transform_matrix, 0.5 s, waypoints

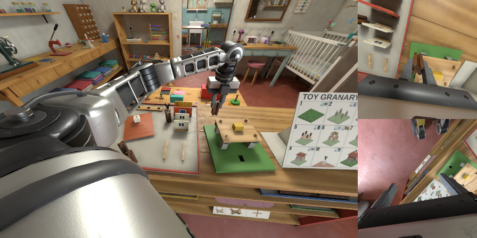R 343 -212 385, 0 0 -100, 0 100 0, 110. L 526 229 166, -1 0 -100, 68 -74 -1, 23. Base. Head 43 43. Camera 100 57 481, 53 50 -68, 69 -73 0
right matrix: -1.000 0.000 0.000 0.343 0.000 1.000 -0.001 -0.212 0.000 -0.001 -1.000 0.385; gripper: 0.110
left matrix: 0.737 0.675 -0.009 0.526 0.675 -0.737 0.003 0.229 -0.004 -0.008 -1.000 0.166; gripper: 0.023
base: 0.000 0.000 0.000
head: 0.756 0.750

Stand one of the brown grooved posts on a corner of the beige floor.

right matrix: -1.000 0.000 0.000 0.343 0.000 1.000 0.000 -0.212 0.000 0.000 -1.000 0.385
left matrix: 0.706 0.708 0.004 0.594 0.708 -0.706 0.003 0.132 0.005 0.001 -1.000 0.181; gripper: 0.000
head: 0.755 0.750
